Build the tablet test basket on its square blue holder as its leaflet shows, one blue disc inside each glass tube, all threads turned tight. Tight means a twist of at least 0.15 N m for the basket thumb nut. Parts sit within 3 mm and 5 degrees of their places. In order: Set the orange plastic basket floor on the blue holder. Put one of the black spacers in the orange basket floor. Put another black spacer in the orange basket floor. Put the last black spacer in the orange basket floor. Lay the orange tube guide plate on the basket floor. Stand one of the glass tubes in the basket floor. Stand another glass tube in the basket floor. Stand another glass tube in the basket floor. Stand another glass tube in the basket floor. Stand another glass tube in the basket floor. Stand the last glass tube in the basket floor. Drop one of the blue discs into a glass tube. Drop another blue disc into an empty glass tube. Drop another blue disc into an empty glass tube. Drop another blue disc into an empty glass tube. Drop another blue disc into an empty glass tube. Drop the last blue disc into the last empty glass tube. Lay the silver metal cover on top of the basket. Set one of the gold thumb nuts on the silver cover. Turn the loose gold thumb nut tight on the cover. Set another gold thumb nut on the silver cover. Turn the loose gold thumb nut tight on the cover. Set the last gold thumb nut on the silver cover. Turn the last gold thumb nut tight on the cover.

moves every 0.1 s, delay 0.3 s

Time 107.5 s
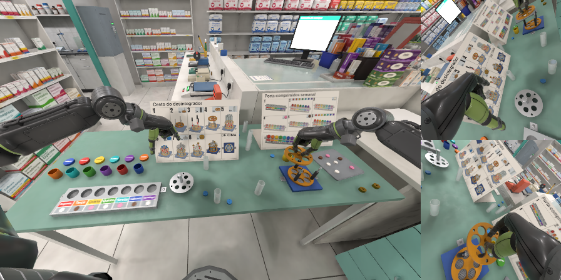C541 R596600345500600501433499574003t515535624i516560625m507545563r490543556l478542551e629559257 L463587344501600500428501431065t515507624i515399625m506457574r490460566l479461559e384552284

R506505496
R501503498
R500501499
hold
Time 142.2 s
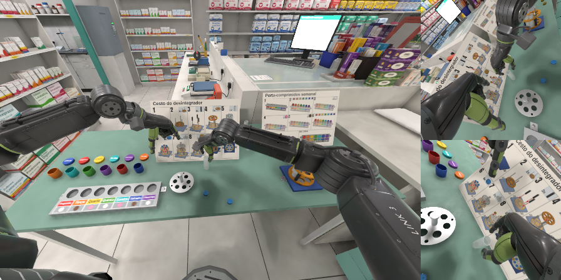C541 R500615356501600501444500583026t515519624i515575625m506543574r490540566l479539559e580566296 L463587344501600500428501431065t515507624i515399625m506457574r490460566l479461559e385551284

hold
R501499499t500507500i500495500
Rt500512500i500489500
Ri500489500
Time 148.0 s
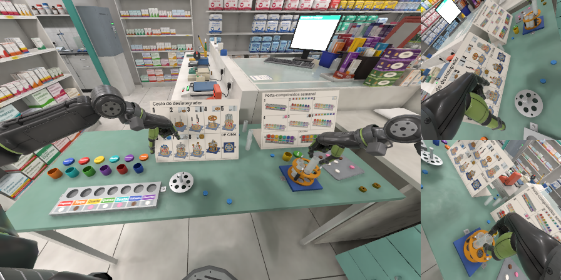C541 R603596334499600502444498583011t516530624i515566625m506545563r490543556l478542551e635559242 L463587344501600500428501431065t515507624i515399625m506457574r490460566l479461559e384552285

hold
R500500499500500501500
R501501499
R501502499
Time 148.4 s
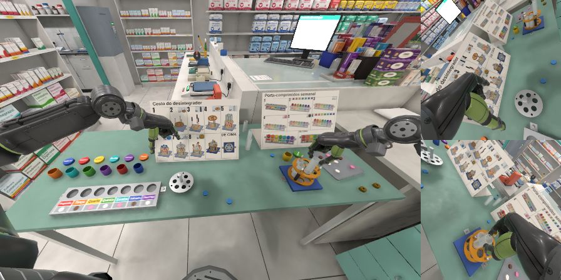C541 R603597334499600502444498583011t515530624i515566625m506545563r490543556l478542551e635559242 L463587344501600500428501431065t515507624i515399625m506457574r490460566l479461559e384552285

R500504499
R500505499
R500504499
R500504499t502507498i500493498
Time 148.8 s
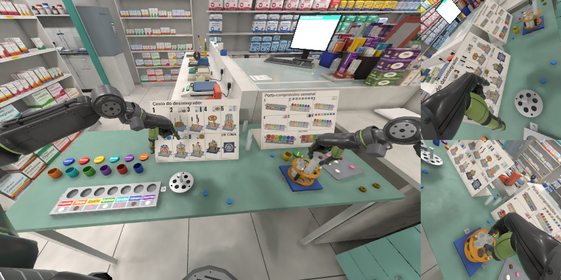C541 R603598334499600502444498583011t514530624i516566625m506545563r490543556l478542551e635559241 L463587344501600500428501431065t515507624i515399625m506457574r490460566l479461559e384552285

R499505498
R499505498
R500505499
R500504499
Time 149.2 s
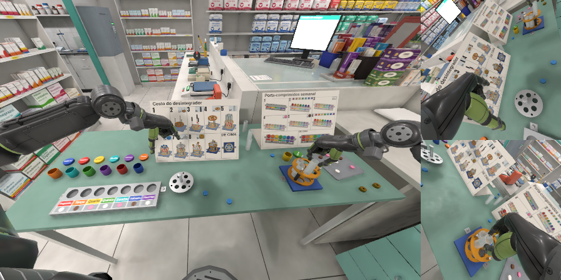C541 R603600334499600502444498583011t514530624i515566625m506545563r490543556l478542551e635560241 L463587344501600500428501431065t515507624i515399625m506457574r490460566l479461559e384552285

R499504499
R500505499
R500505499
R500505499
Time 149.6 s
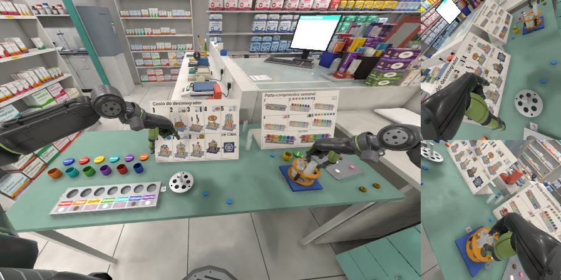C541 R603603334499600502444498583011t515530624i515566625m506545563r490543556l478542551e635561241 L463587344501600500428501431065t515507624i515399625m506457574r490460566l479461559e384552285

R499504499
R499504499
R499504499
R500505499
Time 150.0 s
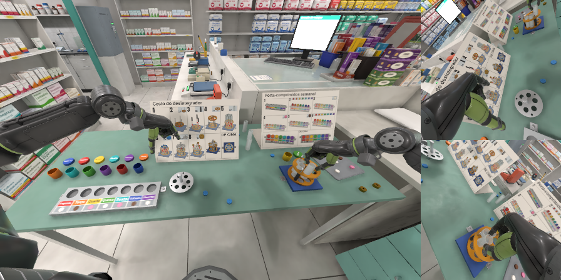C541 R603605334499600502444498583011t515530624i515566625m506545563r490543556l478542551e635561241 L463587344501600500428501431065t515507624i515399625m506457574r490460566l479461559e384552285

R500505499
R500505499
R500504499
R500504499
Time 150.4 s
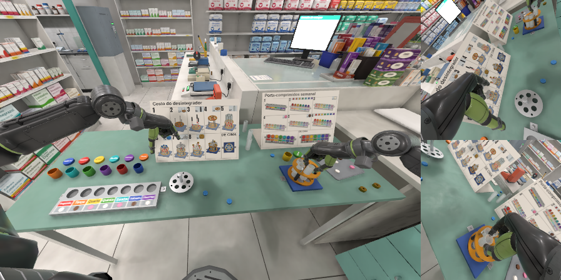C541 R603608334499600502444498583011t515530624i515566625m506545563r490543556l478542551e635562241 L463587344501600500428501431065t515507624i515399625m506457574r490460566l479461559e384552285

R500503498t500503499i500497499
R500499499t500501500i500501500
Rt500498500i500503500
Rt500497500i500504500
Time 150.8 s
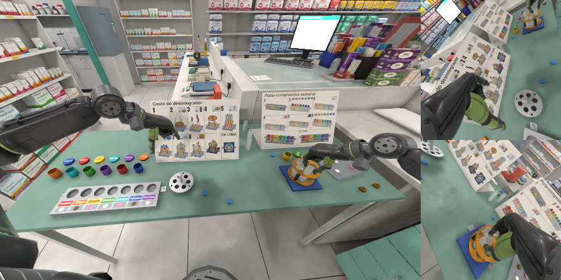C541 R603609334498600502444497583011t515529624i515565625m506545563r490543556l478542551e635563241 L463587344501600500428501431065t515507624i515399625m506457574r490460566l479461559e384552285

hold
hold
Ri500502501
Rt500505500i500498501m500498512r500497510l501497509
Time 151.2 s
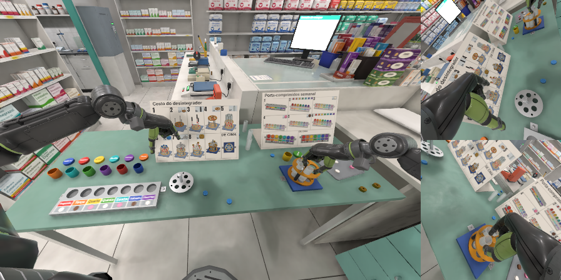C541 R603609334499600502444498583015t515527624i515568624m506545563r490543556l478542551e634563241 L463587344501600500428501431065t515507624i515399625m506457574r490460566l479461559e384552285

R499502498
R499503498501500501500t500497500i500501500m500501507r500499505l500499504
Ri500502500m500500502r500500502l500500502
Rm500500501r500500501
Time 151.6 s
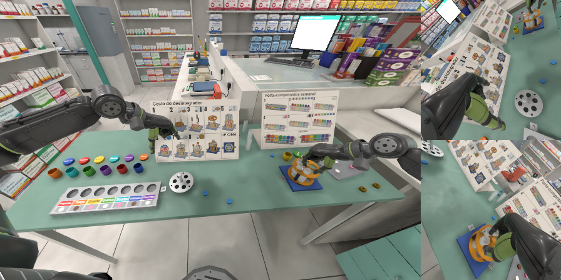C541 R603609334499600502444498583013t515528624i515569625m507543569r490541561l479540556e635563241 L463587344501600500428501431065t515507624i515399625m506457574r490460566l479461559e384552285

hold
Rr500500501
hold
hold
R499493500
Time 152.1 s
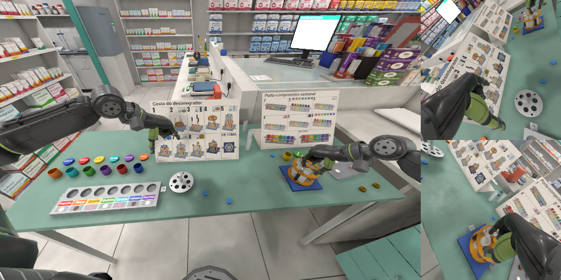C541 R603610334498600503444497583018t515524624i515570626m507544574r490540566l479539560e635563240 L463587344501600500428501431065t515507624i515399625m506457574r490460566l479461559e384552285

R497488503500501499500
R489485512500504499500
R480485522499507500500t500495500i500505500
R475490529499508500500
R473496532500508500500
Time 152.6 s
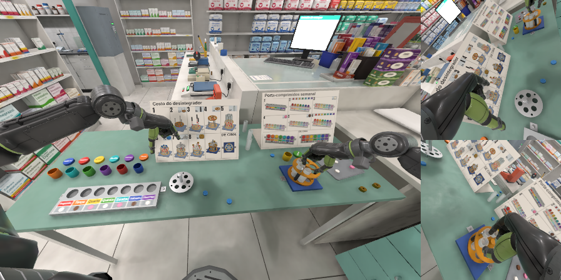C541 R602608335498600503445497584018t515524624i515570626m507544574r490540566l479539560e634563241 L463587344501600500428501431065t515507624i515399625m506457574r490460566l479461559e384552285

R469498535500510500500
R466497537500511499500e477497542
R464499539500511499500e473496542
R463500540501511499500e469498541
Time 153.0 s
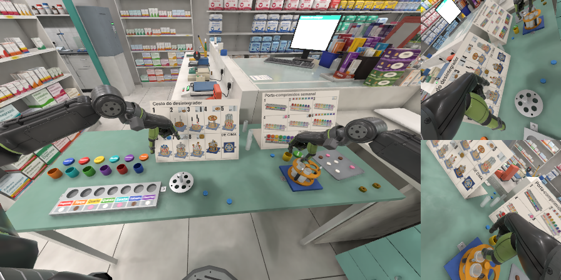C541 R591604348498600501455498590025t514519624i515575626m507544574r490540566l479539560e630563253 L463587344501600500428501431065t515507624i515399625m506457574r490460566l479461559e384552284

R463502540501512500500e464498542
R465503539500512500500
R466502537500511499500
R468501535501510499500
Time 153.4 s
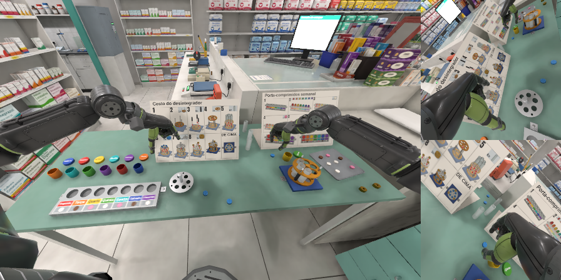C541 R576604366499600501471499596026t515519624i515575626m507544574r490540566l479539560e619562271 L463587344501600500428501431065t515507624i515399625m506457574r490460566l479461559e384552284

R473502530501509499500
R479505524500507500500
R487508515500505500500
R495509506
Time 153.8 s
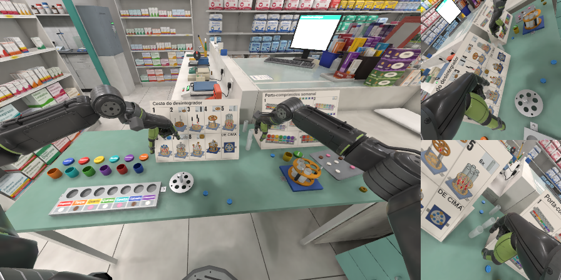C541 R562606382500600501487499599026t515519624i515575626m507544574r490540566l479539560e601561287 L463587344501600500428501431065t515507624i515399625m506457574r490460566l479461559e384552284

R499505501501501499500
R501501499
hold
hold
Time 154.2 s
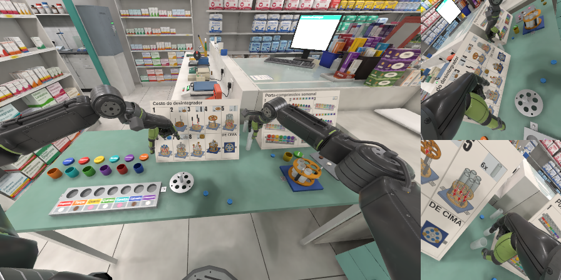C541 R557609388500600500493500600026t515519624i515575626m507544574r490540566l479539560e590562293 L463587344501600500428501431065t515507624i515399625m506457574r490460566l479461559e385552284

hold
hold
hold
R502499498
hold
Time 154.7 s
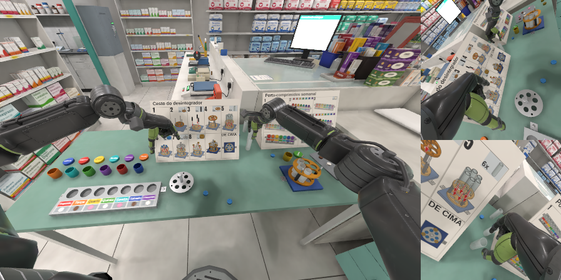C541 R557609388501600500493500600026t515519624i515575626m507544574r490540566l479539560e589562293 L463587344501600500428501431065t515507624i515399625m506457574r490460566l479461559e384552284

hold
hold
R501505498500500501500
R501511498
R501514498
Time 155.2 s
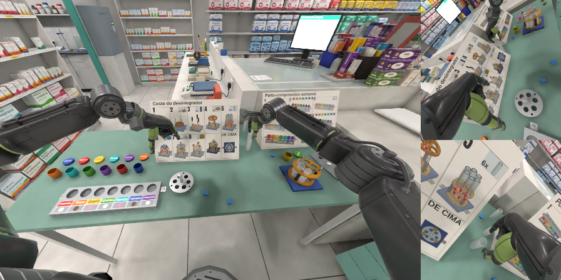C541 R557609388501600500493500600026t515519624i515575626m507544574r490540566l479539560e590562293 L463587344501600500428501431065t515507624i515399625m506457574r490460566l479461559e384552284

R500512499
R501510499
R501506498
R501503498
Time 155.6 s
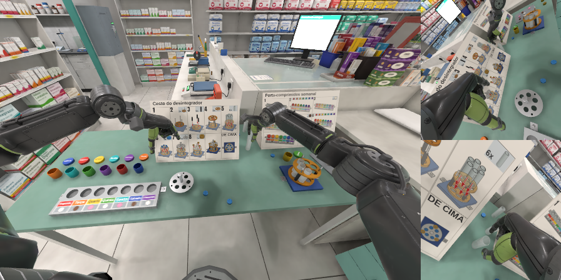C541 R557614388500600500493500600026t515519624i515575626m507544574r490540566l479539560e590564292 L463587344501600500428501431065t515507624i515399625m506457574r490460566l479461559e384552284

hold
hold
Rt501506500i500494500
Rt501502500i500497500
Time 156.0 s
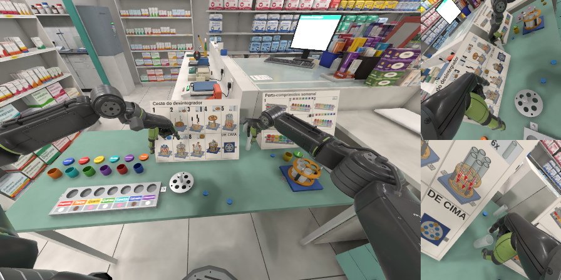C541 R557617388500600500493500600026t515519624i515575626m507544574r490540566l479539560e589566292 L463587344501600500428501431065t515507624i515399625m506457574r490460566l479461559e384552284

Rt501506500i501494499m500500498r500500499l500500499
Rt500504500i500494500m499500500r500500501l501500500
Ri500495500
Rt499503500i499496500m500500501r500500501
Rt500503500i500496500
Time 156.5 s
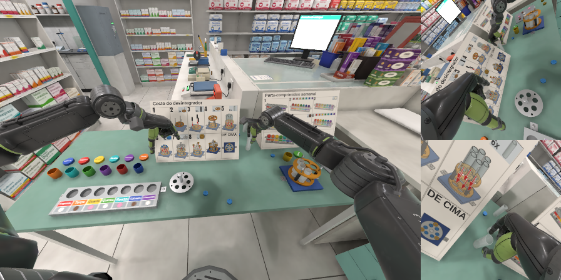C541 R557617388500600500493500600020t515522624i515571625m507544574r490540566l479539560e589566292 L463587344501600500428501431065t515507624i515399625m506457574r490460566l479461559e384552284

Rt500503500
Rt500499500i500499500
Rt500504499i500495498m500500499r500500499l500500499
Rt501508498i501492497m500500497r500500497l500500497
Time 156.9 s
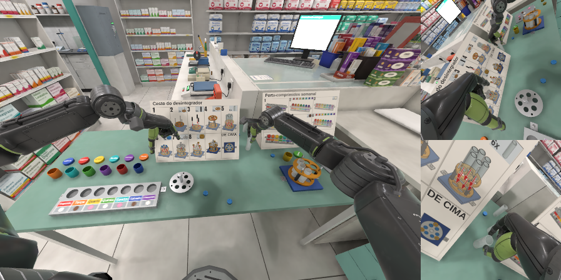C541 R557617388500600500493500600013t515527624i515565626m506543574r490540566l479539560e589566292 L463587344501600500428501431065t515507624i515399625m506457574r490460566l479461559e384552284

Ri501493498
Rt501509498m500500497r500500497l501500497
Rm500500497r500500497l501500497
Ri501493498m500500497r500500497
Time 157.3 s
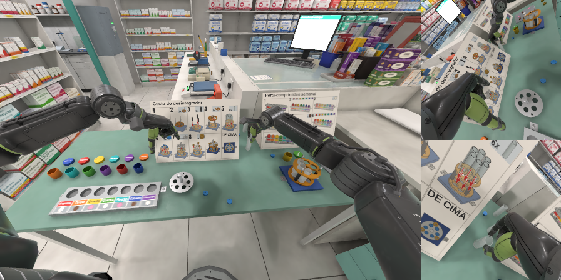C541 R557617388500600500493500600011t515527624i515563625m506544572r490540565l479539558e589566292 L463587344501600500428501431065t515507624i515399625m506457574r490460566l479461559e384552284

Rt500507498m500500497r500500497l500500498
Rm500500497r500500497l500500498
R501497498
R502491498m500500497r500501497l500501498
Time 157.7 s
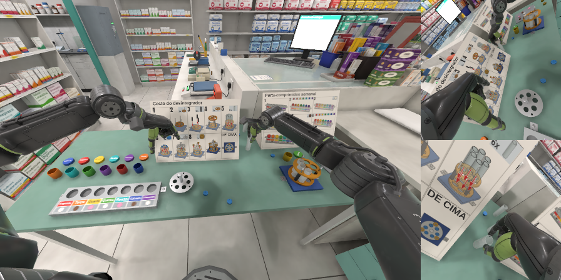C541 R557617388500600500493500600011t515528624i515564625m507544569r490540561l480539555e589566292 L463587344501600500428501431065t515507624i515399625m506457574r490460566l479461559e384552284

R505483496
R514474487500502500500e518486494
R525468479500504500500m500501498r499501499l500501499e531482486
R535468472500505500500
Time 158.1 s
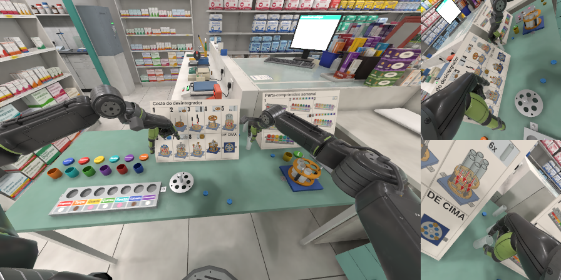C541 R557615388500600500493500600011t515528624i515564625m507544565r490541558l479540552e590565292 L463587344501600500428501431065t515507624i515399625m506457574r490460566l479461559e384552284

R539472468500505500500
R541473467500506500500t501507499r500502499l500501499
R541475467499506500500
R540475468499506501500
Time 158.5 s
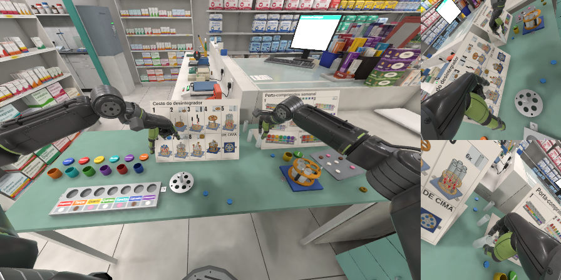C541 R569603379500600501499499600011t515528624i515564625m507545563r490541557l478541551e602559286 L463587344501600500428501431065t515507624i515399625m506457574r490460566l479461559e384552284

R540476467500506501500e529489469 Le502500502
R541478466499505500500e527490466
R542480466499505500500e523493468
R539489470499505500500e519498470
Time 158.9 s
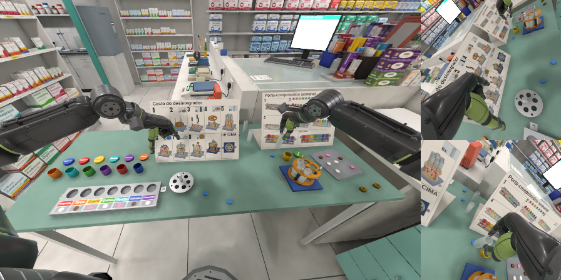C541 R586592365500600501508499600011t515528624i515564625m507545563r490543556l478542550e617555274 L463587344501600500428501431065t515507624i515399625m506457574r490460566l479461559e384552284

R535500473500505500500e516502472
R526508480500504500500e511503479
R518511487
R509510493499501500500
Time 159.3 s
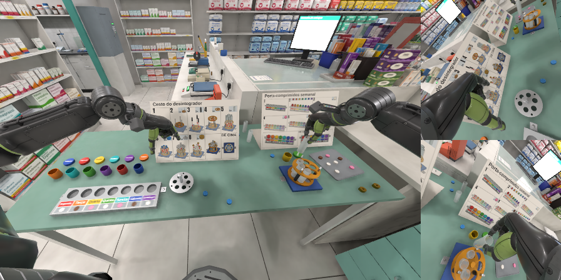C541 R602587352500600501515499599011t515528624i515564625m507545563r490543556l478542550e628553259 L463587344501600500428501431065t515507624i515399625m506457574r490460566l479461559e384551284

R504508496
R501505498
R500502499
hold
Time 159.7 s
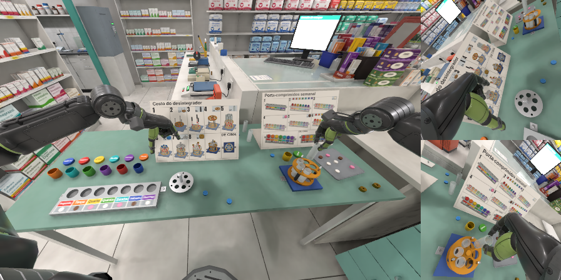C541 R609591347500600500519500598011t515528624i515564625m507545563r490543556l478542550e631554251 L463586344501600500428501431065t515507624i515399625m506457574r490460566l479461559e384551285

hold
hold
R500499499
R499499499
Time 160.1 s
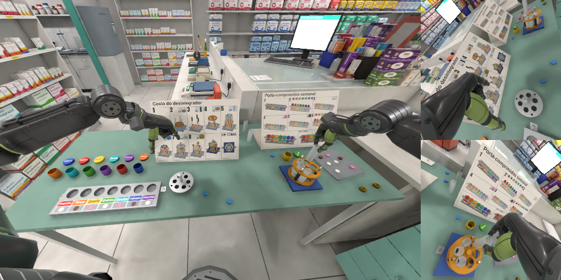C541 R609593347500600500519500598011t515528624i515564625m507545563r490543556l478542550e631555251 L463587344501600500428501431065t515507624i515399625m506457574r490460566l479461559e384551284

hold
R499499499
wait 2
R499500500499500500500
R499501502497500500500
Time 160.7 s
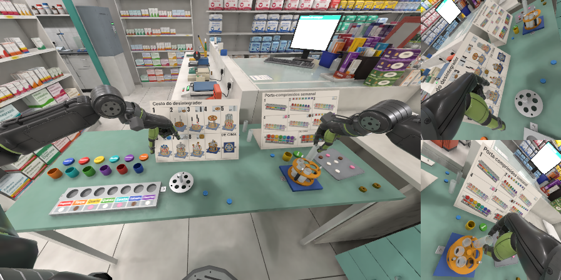C541 R609593347500600500519500598011t515528624i515564625m507545563r490543556l478542550e631555251 L463587344501600500428501431065t515507624i515399625m506457574r490460566l479461559e384551284

R499504501
R500507500
R500507499
R500505498
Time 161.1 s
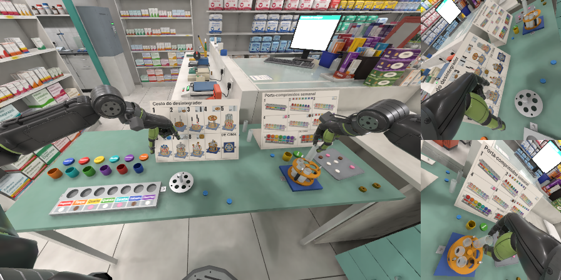C541 R609593348500600498519502598011t515528624i515564625m507545563r490543556l478542550e631555253 L463587344501600500428501431065t515507624i515399625m506457574r490460566l479461559e384551285

R500502498
hold
R500499499
hold
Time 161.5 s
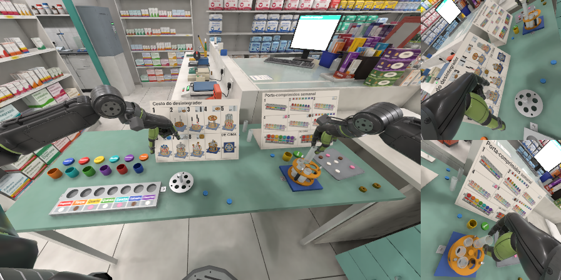C541 R609596348500600497519503598011t515528624i515564625m507545563r490543556l478542550e631556253 L463587344501600500428501431065t515507624i515399625m506457574r490460566l479461559e384551284

R500499499
R500500499
R500501499
R500502499
R500504499
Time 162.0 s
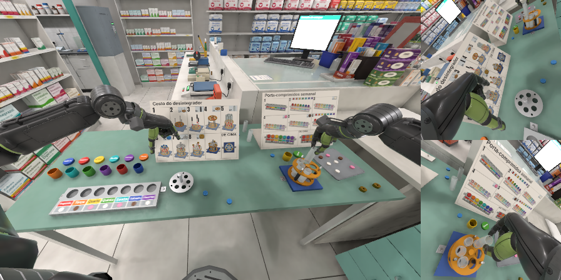C541 R609597348500600497519503598011t515528624i515564625m507545563r490543556l478542550e631556253 L463587344501600500428501431065t515507624i515399625m506457574r490460566l479461559e384551284

R500505499
R500505499
R500504499
R500504499
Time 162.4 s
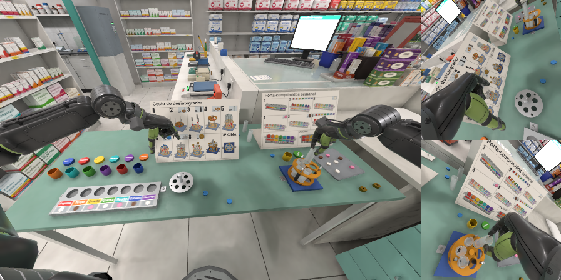C541 R609598348500600497519502598011t515528624i515564625m507545563r490543556l478542550e631556253 L463587344501600500428501431065t515507624i515399625m506457574r490460566l479461559e384551284

R499504499t501508498i501494499
R499505498
R499505499
R500505499t500508498i500492498
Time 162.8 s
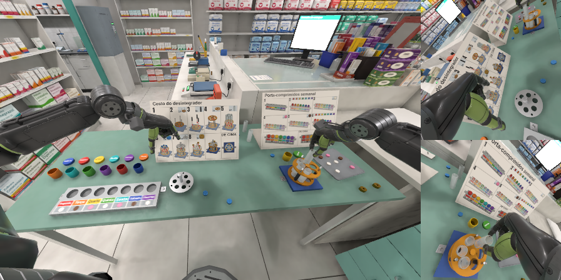C541 R609600348500600497519503598011t515528624i515564625m507545563r490543556l478542550e631557253 L463587344501600500428501431065t515507624i515399625m506457574r490460566l479461559e384551284

R500504499
R500504498
R500504499
R500505499
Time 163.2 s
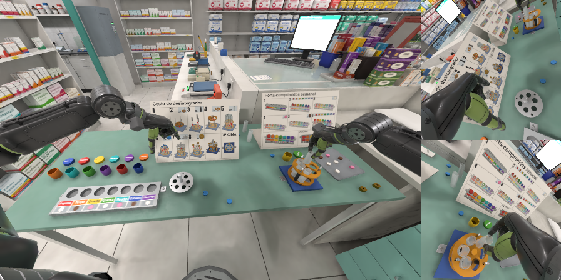C541 R609603348500600498519502598011t515529624i515565625m507545563r490543556l478542550e631558252 L463587344501600500428501431065t515507624i515399625m506457574r490460566l479461559e384551284

R500505499
R500505499
R500504499
R499504499
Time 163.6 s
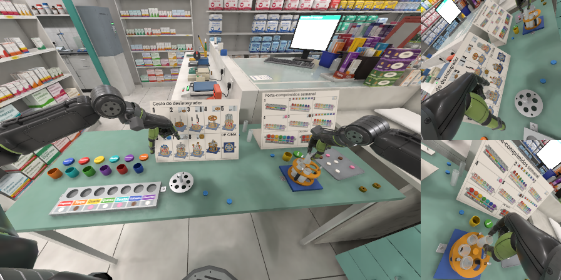C541 R609606348500600497519503598011t515529624i515564625m507545563r490543556l478542550e631559252 L463587344501600500428501431065t515507624i515399625m506457574r490460566l479461559e384551284

R499505499
R500505499
R500504499t500507498i501493498
R500502499t500503499i500497499
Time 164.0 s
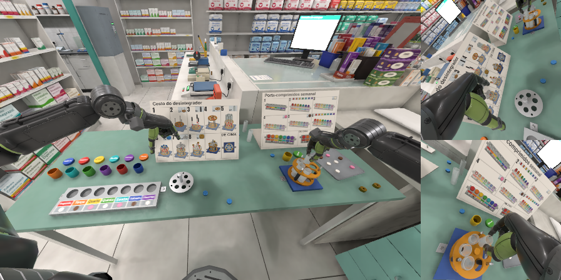C541 R609608348500600497519503598011t515529624i515564625m507545563r490543556l478542550e631560252 L463587344501600500428501431065t515507624i515399625m506457574r490460566l479461559e384551284

Rt500499500i500501500
Rt500497500i500503500
Rt500496500i500504500
hold
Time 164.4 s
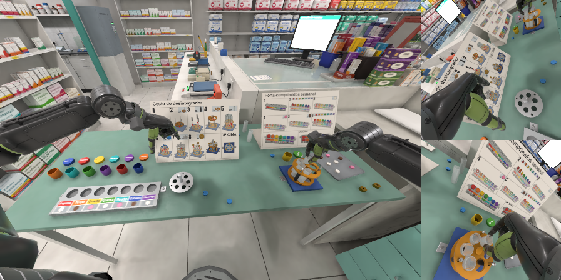C541 R609610348500600497519503598011t515529624i515565625m507545563r490543556l478542550e631561252 L463587344501600500428501431065t515507624i515399625m506457574r490460566l479461559e384551284

Rm500499504r500499502l500499501
Ri500501500m500499506r500498506l501498505
Rm500500507r500499504l500498504
Rm500500506r500497504l501499506
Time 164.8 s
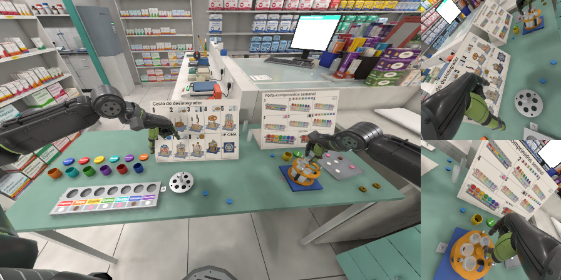C541 R609610348500600497519502598017t515525624i515569625m507545563r490543556l478542550e631561252 L463587344501600500428501431065t515507624i515399625m506457574r490460566l479461559e384551284

Rm499500505r500498504
Rl501500504
R500495499m500500502l500500502
R499490498r500500502
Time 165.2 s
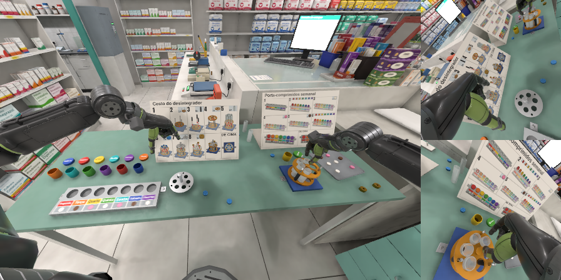C541 R609610348500600497519503598018t515524624i515570625m507544570r490541561l478539555e631561252 L463587344501600500428501431065t515507624i515399625m506457574r490460566l479461559e384551284

R494489492m500500501
R487492485r500501501
R481495478r500501501e504496491
R476497473e505496488
